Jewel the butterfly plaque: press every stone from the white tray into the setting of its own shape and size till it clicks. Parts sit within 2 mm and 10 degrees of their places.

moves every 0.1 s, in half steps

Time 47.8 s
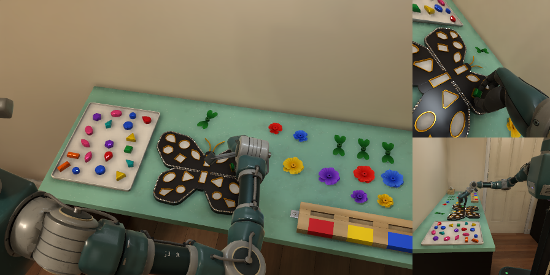C549 R511790473500600503483497599010t515530625i516565626m507545562r490542556l478542551e504738367

R498498498t500498500i500502500
R498494498t500497500i500503500
R498486500t500496500i500503500
R498478500t500496500i500501500m500499505r500498503l501498502
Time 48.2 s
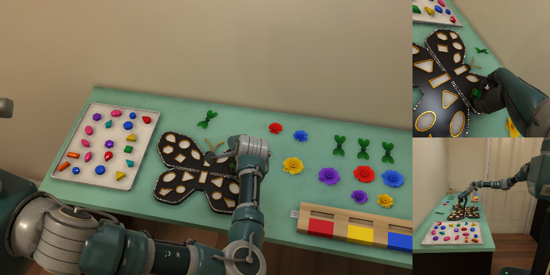C549 R511789473500600503483497599014t515527625i516568625m507545562r490542556l478542551e505738367

R495478509t500498500m500499506r500498506l500498505
R493482519m500500506r500500505l500498505
R491490528i499500500m500500503r500500503l500499502
R493496528m500500502r500500502l500500502
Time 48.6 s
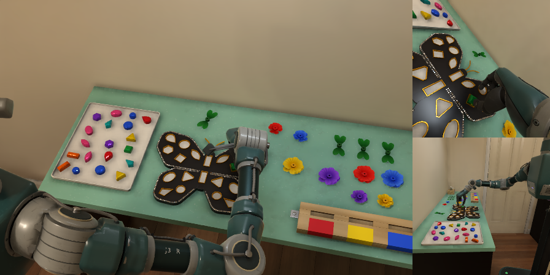C549 R510785477500600503484497599016t515525625i515568626m507544569r490541562l478539556e505737371

R493506517m500500502r500500502
R497512505500500498500m500500502r500500502l501500502
R496516499m500500502r500500502l501500502
R496520499m500500502r500500502
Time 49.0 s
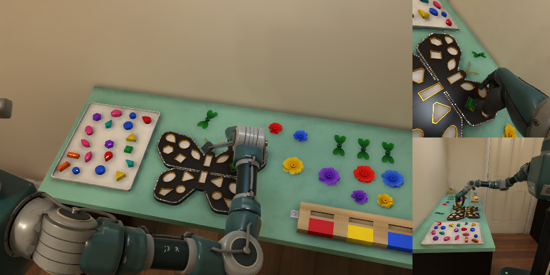C549 R510786479501600503484497599015t515526624i515568626m507544572r490541565l479539558e504738373

R498524498l500500501
R498526498m499500502l500500501
hold
hold
